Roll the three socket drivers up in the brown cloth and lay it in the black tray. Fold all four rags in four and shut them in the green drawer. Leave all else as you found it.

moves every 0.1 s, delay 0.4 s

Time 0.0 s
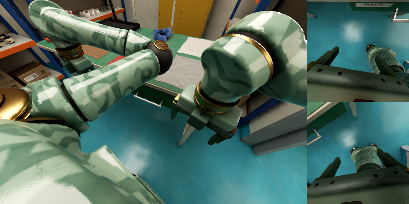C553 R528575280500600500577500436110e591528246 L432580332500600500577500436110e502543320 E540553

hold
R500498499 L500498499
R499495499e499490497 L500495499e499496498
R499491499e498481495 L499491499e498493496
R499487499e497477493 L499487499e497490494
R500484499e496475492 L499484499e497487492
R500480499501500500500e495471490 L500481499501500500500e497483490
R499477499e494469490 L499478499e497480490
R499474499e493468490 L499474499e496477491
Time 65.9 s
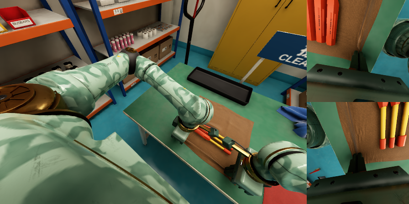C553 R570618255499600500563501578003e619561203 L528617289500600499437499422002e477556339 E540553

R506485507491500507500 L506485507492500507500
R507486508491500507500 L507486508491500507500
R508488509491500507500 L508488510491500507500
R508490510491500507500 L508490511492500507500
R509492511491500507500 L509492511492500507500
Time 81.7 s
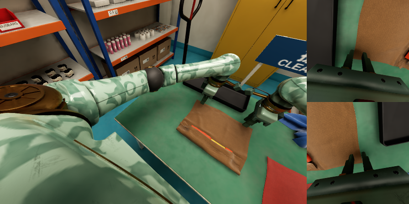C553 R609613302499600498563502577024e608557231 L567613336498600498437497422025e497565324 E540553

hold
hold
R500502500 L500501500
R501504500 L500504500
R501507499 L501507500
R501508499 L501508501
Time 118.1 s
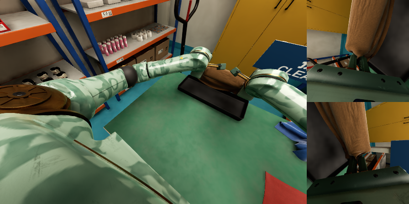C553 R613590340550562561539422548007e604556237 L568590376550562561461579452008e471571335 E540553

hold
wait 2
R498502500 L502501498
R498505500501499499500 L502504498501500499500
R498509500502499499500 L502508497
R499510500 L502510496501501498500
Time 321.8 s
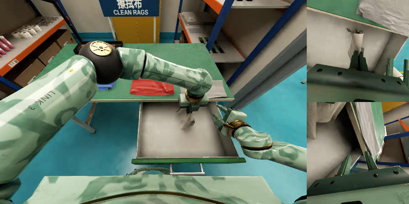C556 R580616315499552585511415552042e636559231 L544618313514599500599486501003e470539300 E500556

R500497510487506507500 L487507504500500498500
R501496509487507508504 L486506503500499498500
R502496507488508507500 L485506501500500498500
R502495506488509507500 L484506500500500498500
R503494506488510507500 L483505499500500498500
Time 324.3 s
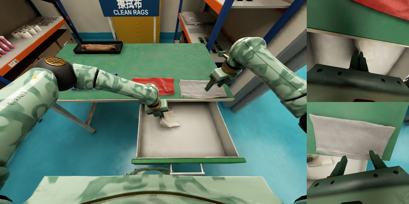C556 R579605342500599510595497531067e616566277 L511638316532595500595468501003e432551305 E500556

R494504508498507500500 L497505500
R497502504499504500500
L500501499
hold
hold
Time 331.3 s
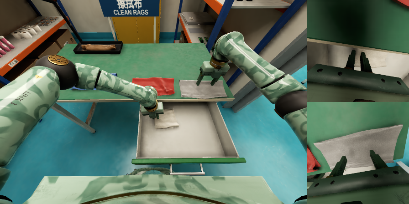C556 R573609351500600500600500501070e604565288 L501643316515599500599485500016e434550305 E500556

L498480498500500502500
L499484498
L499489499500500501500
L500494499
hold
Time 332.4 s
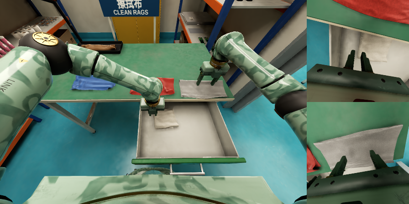C556 R573609351500600500600500501070e604565288 L498631315502600500600498501019e437537306 E500556

L472461503500500501500
L467465506499499501506
L462473512
L458480517500500501505
L457486522
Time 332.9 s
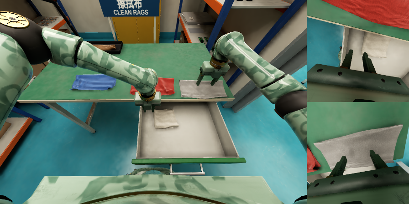C556 R573609351500600500600500501070e604565288 L492618315501600500600499500030e429527305 E500556

L459489525500500501505
L460492527
L459493528500500501504
L459495527
L459497527500500500505
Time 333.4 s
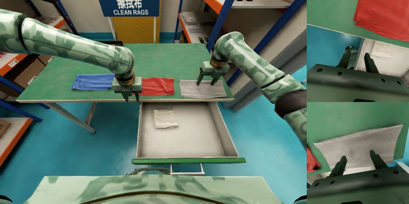C556 R573609351500600500600500501070e604565288 L471604322501600500600499501041e410519298 E500556

L459500527
L459501527501500501504
L459502526e493507497
L459504526500500501505e496507498
L459506526
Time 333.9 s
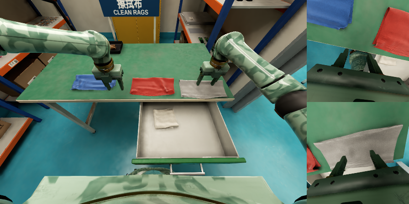C556 R573608351500600500600500501070e604565288 L449601337500600499600500501055e398522292 E500556

L460508527501500500504
L461510527
L462511526
L471509521
L480507514
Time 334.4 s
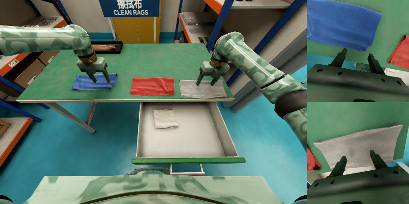C556 R573609351500600500600500501070e604565288 L426603352500600499600500501064e394527291 E500556

L491503507
L498501502501500501503
hold
hold
hold
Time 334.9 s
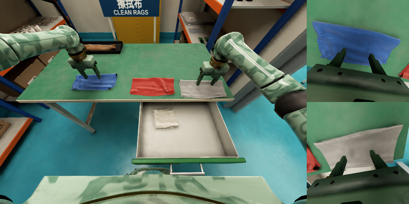C556 R573609351500600500600500501070e604565287 L408608363501600499600499501068e398536294 E500556

L500499499500500500503
hold
hold
hold
L500499500
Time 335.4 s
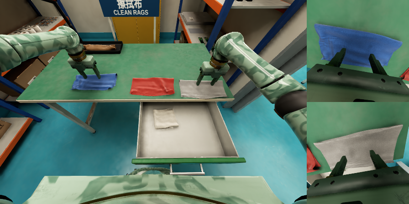C556 R573609351500600500600500501070e604565288 L408609364500600500600500501071e398536295 E500556

R501501499 L500501500500499500500
R501505499 L501505499
R502510500500502500500e498509497 L501509499500498500500
R502514500500503500500 L501513499500497500500
R503515500501502500500 L501513499500497500500
R502511500501502500500 L502510499500497500500
R501506499 L501505499
hold
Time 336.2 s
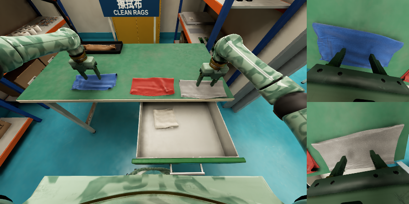C556 R574611351500600500600500500070e604567287 L408611364500600500600500502071e399537295 E500556

hold
hold
R500500499 L500500499
R500502499 L500502499
R500502500 L500503500
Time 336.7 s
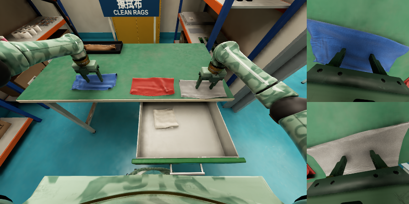C556 R575616351500600500600500497070e604569286 L408616364500600500600500506071e400540295 E500556

R500502500 L500503500500500500497
R500502500500500500497 L500503499500500500496
R500503499500500500496 L500503499
L500503500500500500503
R500503500500500501503
R500503500500500501497 L500503499500500500494
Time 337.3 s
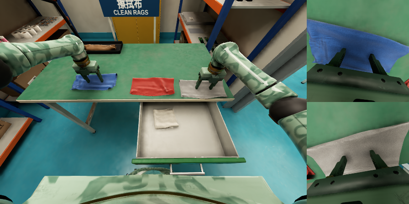C556 R575617351500600500600500497070e603570286 L408617364500600500600500506069e400541296 E500556

R500503499499500500500
hold
hold
R499503499500500501494 L499503500500500500494
hold
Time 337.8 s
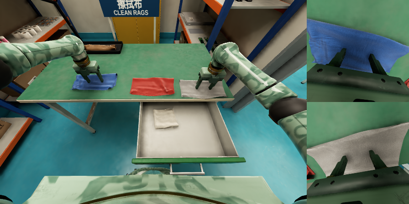C556 R575617352500600501600500496064e603570286 L409617364500600500600500506064e400541296 E500556

hold
R500503500
R500503500499500500495 L500503499499500500494
hold
hold
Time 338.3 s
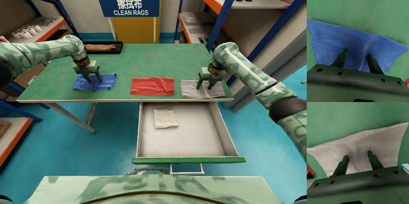C556 R575617351500600501600500496058e603570286 L408617364500600500600500507058e399541296 E500556

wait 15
L500504500
hold
R499504500 L500503499
hold
R499503499
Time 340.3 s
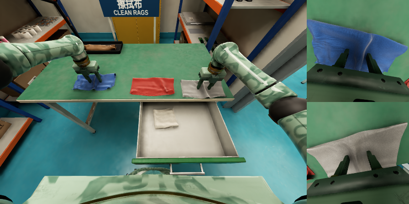C556 R575617351500600500600500496053e603570286 L408617364500600500600500507052e400541296 E500556

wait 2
L500504500
hold
L500503500
hold
R500504500
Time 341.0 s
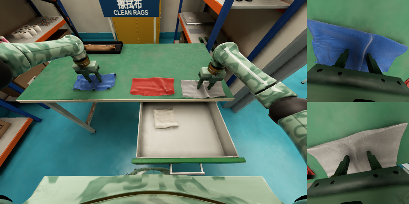C556 R575617351500600500600500496053e603570286 L408617364500600500600500507052e400541296 E500556

hold
hold
R499503500
L500504500
hold
hold
L500503500
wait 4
L500504500
hold
hold
L500503500
R500504499
hold
R499503500
L500504500
hold
R500503499500500500494 L500503500500500500494
hold
R500504500
hold
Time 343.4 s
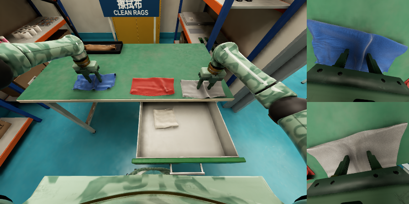C556 R575617351500600500600500496053e603570286 L408617364500600500600500507052e400541296 E500556

R500503500
L500504499
hold
hold
R500503499500500501494 L499503500500500500494
hold
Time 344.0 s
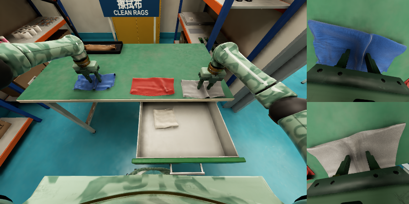C556 R575617351500600500600500496047e603570286 L408617364500600500600500507047e400541296 E500556

hold
R499504500
R499504500500500500494 L500504499500500500494
hold
R500503500
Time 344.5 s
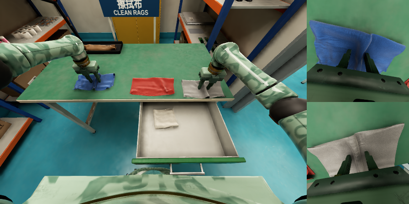C556 R575617351500600501600500496041e604570286 L408617364500600500600500507041e399541296 E500556

L500503500
R500503499499500500494 L500503499499501500494
hold
hold
hold
R500504500500500500494 L500504499500500500494
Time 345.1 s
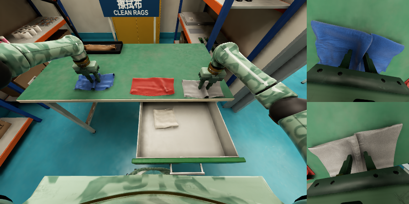C556 R575617351500600501600500496035e603570286 L408617364500600501600500507035e399541296 E500556

hold
hold
hold
R500503499500499500494 L500503500499500500495
hold
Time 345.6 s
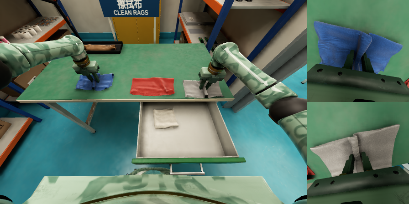C556 R575617352500600501600500496024e603570286 L409617364501600501600499506023e399541296 E500556

hold
L499504499
R500504500
hold
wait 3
R500503499 L500503500
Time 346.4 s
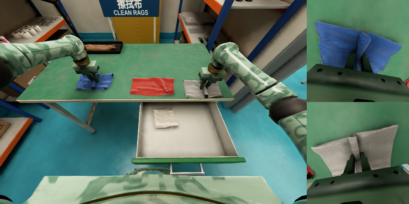C556 R575617351500600501600500497018e604570286 L408617364501600500600499506018e400541296 E500556

hold
hold
L499504499
R500504500
L499503499
hold
R500503499
L500504500
hold
hold
L499503499
R499504500
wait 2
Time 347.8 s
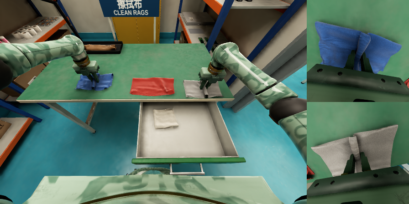C556 R575617351500600501600500497018e604570286 L408617364501600500600499506018e400541296 E500556

R500503499 L500504500
hold
hold
L499503499
R500504500
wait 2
R500503500 L500504500
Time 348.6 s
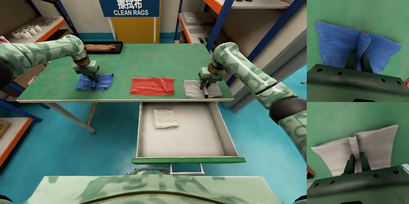C556 R575617351500600501600500497018e604570286 L408617364501600500600499506018e400541296 E500556

hold
hold
L499503499
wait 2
R500504499
L500504500
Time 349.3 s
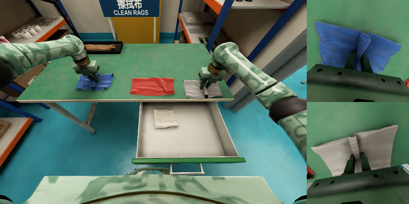C556 R575617351500600501600500497018e603570286 L408617364501600500600499506018e400541296 E500556

R500503500
hold
L499503500
hold
R500504500
hold
R500503499
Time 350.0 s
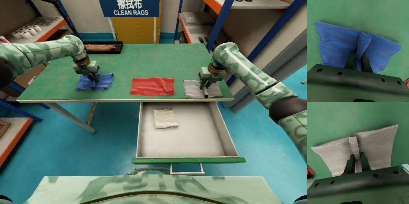C556 R575617351500600501600500497018e603570286 L408617364501600500600499506018e400541296 E500556

hold
L500504499
R500504500
L500503500
R500503500499500500494 L500503500500500501493
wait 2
L499504499
R499504499500500500494 L499503499500500500494
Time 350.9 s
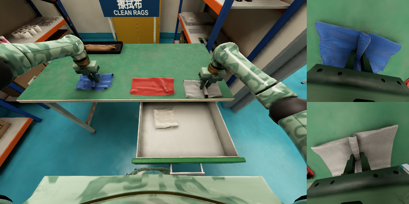C556 R575617351500600501600500497016e604570286 L409617364500600500600500506018e400541296 E500556

R499503499500500500494 L499503499500500500494
R500503499 L499504500499500500495
L499503500499500500495
hold
hold
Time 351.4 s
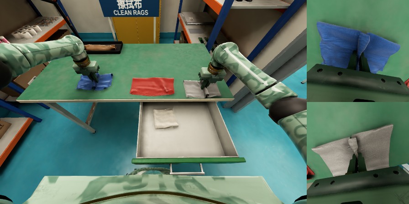C556 R575617351500600501600500497004e603570286 L409617364500600500600500506009e399541295 E500556

R500504500
L500504499500500500490
hold
R500503499
hold
hold
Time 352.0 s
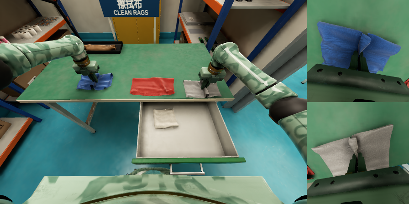C556 R575617352500600501600500497004e603570286 L408617364500600500600500506004e400541296 E500556

R500504500 L499503499
hold
R500503499 L500503500
hold
L500504500
hold
R500504500
hold
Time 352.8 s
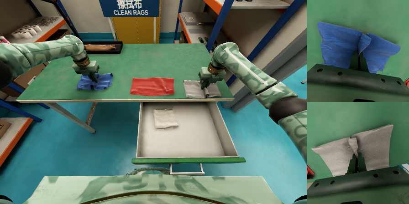C556 R575617351500600501600500497004e603570286 L408617364500600500600500506004e399541296 E500556

L500503499
hold
R500503499 L499504500
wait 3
R500504500 L500503500
hold
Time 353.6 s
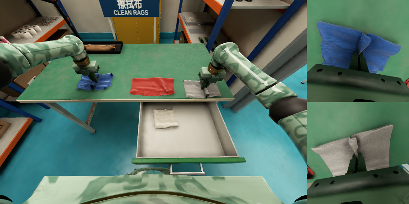C556 R575617351500600501600500497004e603570286 L408617364500600500600500506004e399541296 E500556

hold
hold
R500503500 L500504500
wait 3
R500504500
L499503499
hold
R500503499 L500504500
hold
hold
R500504500 L500503500
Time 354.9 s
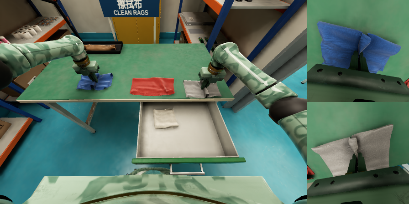C556 R575617351500600501600500497004e603570286 L408617364501600500600499506004e399541296 E500556

hold
hold
R500503500
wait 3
R500504500
hold
hold
L500504500
R500503499
hold
hold
R500495500 L499496499
R500486500 L499487499
R500474499 L500475500
R500467498499500500500 L501467499
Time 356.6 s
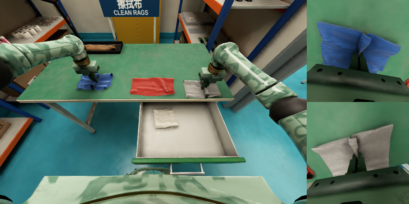C556 R575617351500600501600500497004e603570286 L408617364500600500600500506004e400541296 E500556

R500465499 L501465498500500501500
R500465499 L500466498
R501466495 L502467496
R502466492500499500500 L504468494500501500500
R502467488 L506469491e495480494
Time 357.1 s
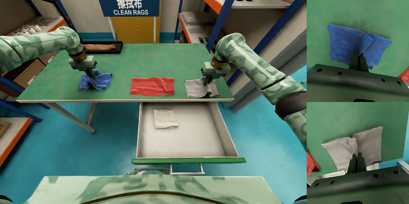C556 R575607351500600500600500497004e605564287 L409607364500600500600500506004e397536294 E500556

R503470484 L508471489499501500500
R504478478499499500500 L513476484
R504487472 L516481480
R504495467500499500500e519497481 L517488478500501499500
R504499465500499499500e519501479 L518493477
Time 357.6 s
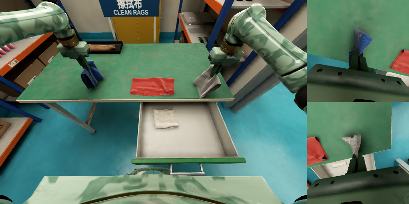C556 R575589348500600500600500498004e609553288 L410590361499600501600501505004e395526291 E500556

R504502465 L519496476499501500500
R504504466499499499500 L520497476499501500500
R504506468 L521498475
R505509472 L522499473
R504517476499500499500 L521500473500501499500
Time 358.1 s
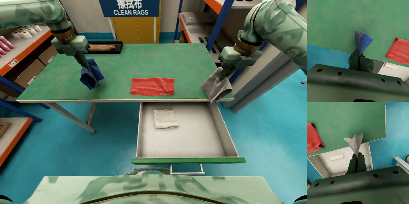C556 R577582333501600500600499499004e619548279 L419581351500600501600500504004e390519285 E500556

R504525479 L521500474
R503529483500500498500 L521500475499501500500
R503531488500500498500 L520500475499501500500
R502533493 L520500475
R501533497500500499500 L521501474
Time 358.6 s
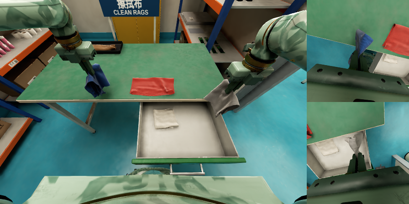C556 R579587317502600500600498500004e627548268 L430580337499600501600501502004e386516281 E500556

R501533500500500498500 L521504473
R501532502500500498500 L519505475
R500526502500500498500e495516500 L515505481
R500517501 L510503487
R501508501 L505501493
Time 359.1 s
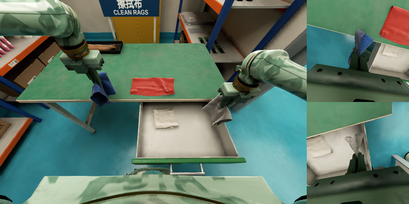C556 R581604311505600499600495500004e629555262 L442580324499600500600501501004e386513280 E500556

R500502500
hold
hold
hold
hold
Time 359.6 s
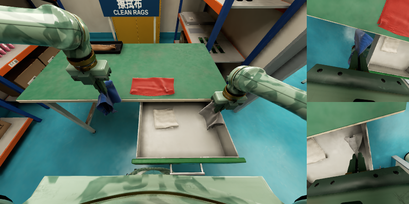C556 R581617312508600499600492500004e627562262 L449582315499600500600501501004e388512281 E500556

hold
hold
L500500499
R500501501501500499500
R499504503
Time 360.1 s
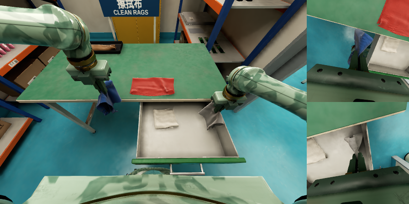C556 R581617312508600499600492501004e627562262 L449582315500600500600500501004e388512281 E500556

R497508505500500498500
R495511507500500496500
R494511508501500495500
R492511506501500496500
R489510504501500496500
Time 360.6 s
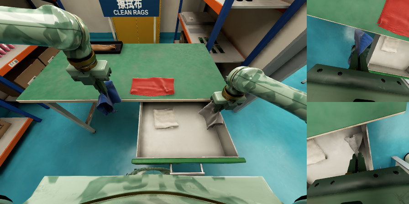C556 R581617313509600500600491500004e627562263 L449583315500600500600500501004e388512281 E500556

R487508502501500496500
R486506500500500497500
R485505499500500497500
R484505499500500497500
R484505499500500497500
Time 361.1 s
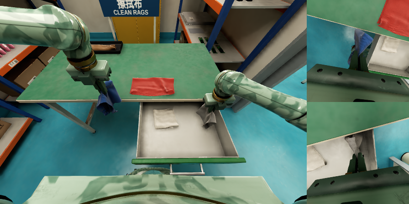C556 R577624317517599500599483500004e621567268 L449583315500600500600500501004e388512281 E500556

R485505499500500497500
R486506499500500497500
R486507499500500497500
R486507500501500497500
R486508500501499497500
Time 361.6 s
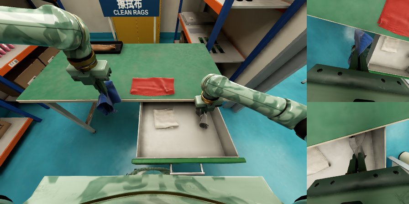C556 R569627317523597500597477500004e615571275 L449583315500600500600500501004e388512281 E500556

R487509499500500497500
R487509499500500497500e485509506
R487509500500500497500
R488510499500500497500
R488510499500500496500
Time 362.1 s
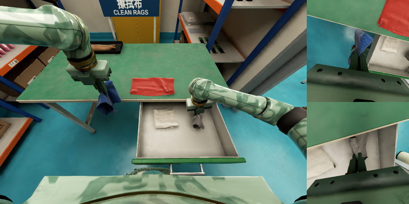C556 R561631317528596501596472501004e607574280 L449583315500600500600500501004e388512281 E500556

R488510500500500496500
R489511500501500497500
R490512499501500498500
R491513499500500499500
R493512500
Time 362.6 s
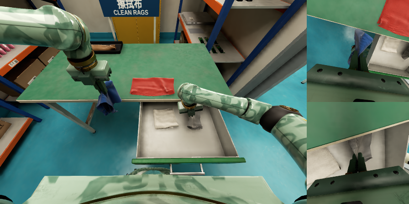C556 R554637316534594500594466500004e599578284 L449583315500600500600500501004e388512281 E500556

R494509500
R497505499
hold
R500500500
hold
